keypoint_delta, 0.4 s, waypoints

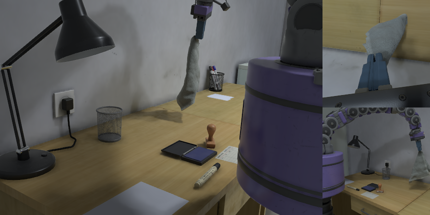R 157 71 1365, -5 97 23, -36 20 -91, 2. Camera 1172, 1 27 96, 100 -4 0

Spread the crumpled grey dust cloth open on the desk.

R500500500498501496502499504
